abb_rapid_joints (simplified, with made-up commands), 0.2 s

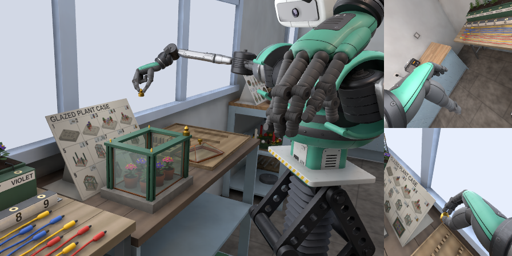R joints 78 90 -72 60 122 -58 -22, 455 -653 299, 20 30 -93, 97 -21 14, 8, tips 14 34 124, 23 56 125, 6 57 125, -10 43 56, -22 41 51. L joints 67 122 -35 120 99 -80 32, 299 485 450, 0 1 -100, -91 -42 0, 96, tips 15 12 123, 21 -106 124, 4 -106 125, -13 -107 122, -28 -104 102. Torso joints 370. Base. Camera 528 887 550, -19 -95 -26, -98 18 5
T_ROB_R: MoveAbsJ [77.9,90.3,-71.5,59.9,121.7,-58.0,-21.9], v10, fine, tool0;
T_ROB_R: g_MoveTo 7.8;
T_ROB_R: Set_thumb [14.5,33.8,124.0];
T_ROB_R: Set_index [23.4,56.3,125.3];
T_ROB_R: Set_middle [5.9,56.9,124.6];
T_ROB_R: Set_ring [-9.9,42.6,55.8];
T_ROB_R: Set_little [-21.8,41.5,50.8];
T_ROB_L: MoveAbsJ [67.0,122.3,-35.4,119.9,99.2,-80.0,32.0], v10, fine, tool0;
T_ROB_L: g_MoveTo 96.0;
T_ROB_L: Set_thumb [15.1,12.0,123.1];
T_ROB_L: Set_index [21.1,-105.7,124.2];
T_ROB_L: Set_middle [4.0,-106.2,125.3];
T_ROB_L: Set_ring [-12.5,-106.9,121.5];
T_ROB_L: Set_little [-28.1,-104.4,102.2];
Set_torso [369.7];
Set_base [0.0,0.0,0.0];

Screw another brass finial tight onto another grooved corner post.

T_ROB_R: MoveAbsJ [77.9,87.7,-70.7,56.6,126.1,-64.7,-31.7], v100, fine, tool0;
T_ROB_R: g_MoveTo 0.0;
T_ROB_R: Set_thumb [15.5,40.8,122.0];
T_ROB_R: Set_index [21.9,51.0,123.4];
T_ROB_R: Set_middle [5.9,54.7,123.5];
T_ROB_R: Set_ring [-10.1,42.4,55.8];
T_ROB_R: Set_little [-21.4,41.3,51.0];
Set_base [0.0,-0.1,0.0];
